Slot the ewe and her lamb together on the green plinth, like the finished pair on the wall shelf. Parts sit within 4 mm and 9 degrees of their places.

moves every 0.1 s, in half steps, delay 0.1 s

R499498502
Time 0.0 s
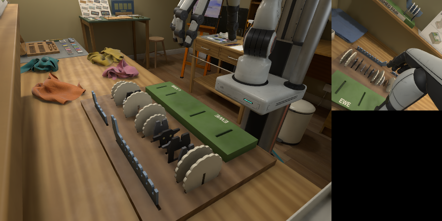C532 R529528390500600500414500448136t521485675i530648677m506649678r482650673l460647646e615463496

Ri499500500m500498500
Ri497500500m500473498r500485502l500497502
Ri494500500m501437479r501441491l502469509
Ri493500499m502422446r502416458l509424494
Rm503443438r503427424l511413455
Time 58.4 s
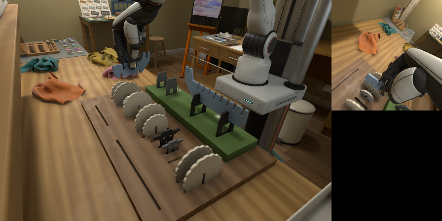C532 R471554414498600500437499577000t521555676i533576678m509576678r486560580l469559572e575471458

R545492530502570496500
R545494532502570496500
R546494532502570496500
R546496532502570496500
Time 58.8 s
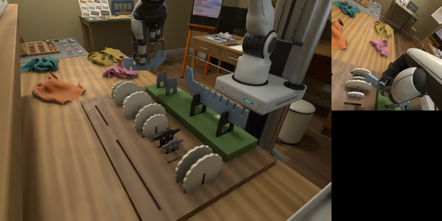C532 R480552420498600500484500599000t521555676i533576678m509576678r486560580l469559572e572474454

R545498530500570496500
R545500530500570496500
R545502532500570496500t501518494r500501499
R546506532500572496500
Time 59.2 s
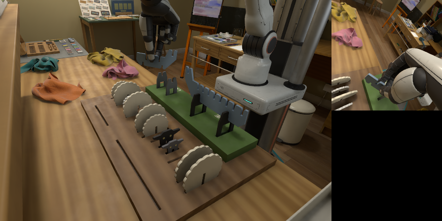C532 R490551426498600500535501593000t521555676i533576678m509576678r486560580l469559572e567476454

R545510532500570496500
R545514530500566496500
R539522524499554497500
R529526519499542497500
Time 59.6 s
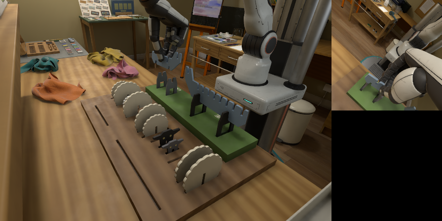C532 R499554432499600500576501565000t521555676i533576678m509576678r486561579l469559572e566475458

R516526513499524497500
R508520506499510497500
R504512502
R502504501500500500500
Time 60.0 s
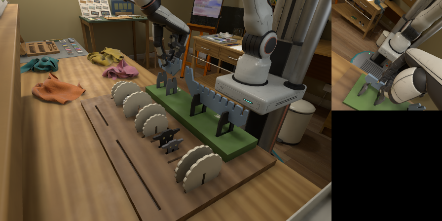C532 R502559434500600500585500552000t521555676i533576678m509576678r486561579l469559572e565475461

hold
hold
R500504504498498495500
R499512506498496490500
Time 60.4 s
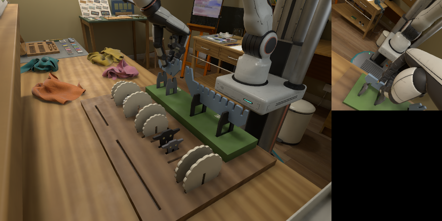C532 R502559434500600500585500552000t521555676i533576678m509576678r486561579l469559572e565475461

R498522504500498491500
R501526503
R502526501
R501524503499500502500
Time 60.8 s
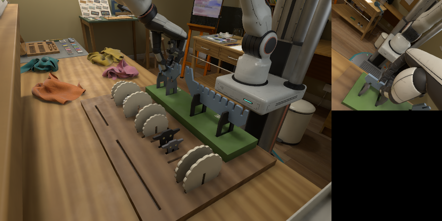C532 R502564434506600500584495553000t521555676i533576678m509576678r486561579l469559572e562477459

R502522501
R502520501
R501512503
hold
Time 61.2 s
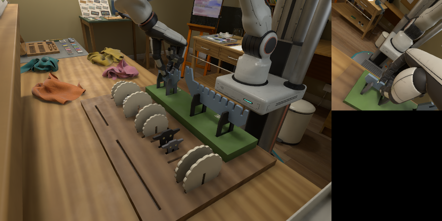C532 R502570434505600500584496554000t521555676i533576678m509576678r486561579l469559572e561478459

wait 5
Rt500517494i499492497m499490495
hold
hold
Rt500509498i499496499m500495498
Rt500501500i499500500m501500500
Rt500499500i499501500m500501500
Rt500499500i500502500m500502500
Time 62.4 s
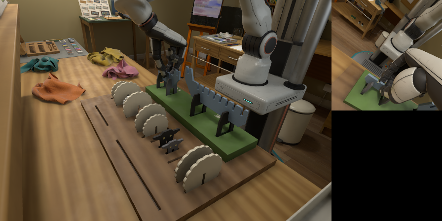C532 R502569434505600500584496553002t521553677i534577678m510577678r486561579l469559572e561478459

Rt500498500i500502500m499502500
Rt500498500i500503500m500503500
Rt500492500i500508500m500508500r500498505l501498505
Rt500494500l500498504
Rt500496500r500498510l501497508
